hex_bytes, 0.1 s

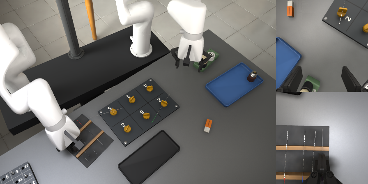R -240 955 380, 23 96 -19, -63 0 -77, 1. L 236 893 730, 3 96 -28, -94 12 31, 89. Camera 991, 1 83 55, 100 -1 0

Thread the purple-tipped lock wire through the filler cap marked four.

8098007E2800800800FF7800800800800800800000
